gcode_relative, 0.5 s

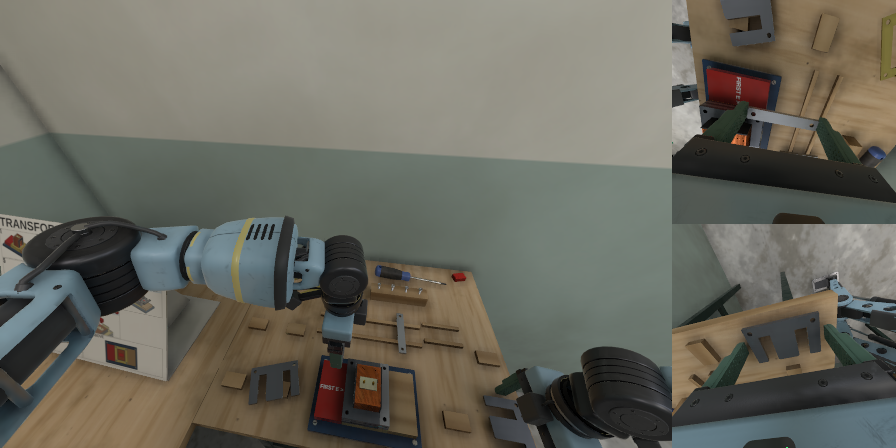R 291 -314 25, 3 16 -99, -99 16 0, 106. L 425 -9 87, 1 0 -100, 99 -16 1, 95. Head 0 38. Camera 182 0 564, 79 0 -62, 0 -100 0

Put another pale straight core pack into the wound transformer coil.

T2 G91 G1 X-69.9 Y-3.6 Z-4.9 A-0.1 B-0.3 C0.5 S85.4
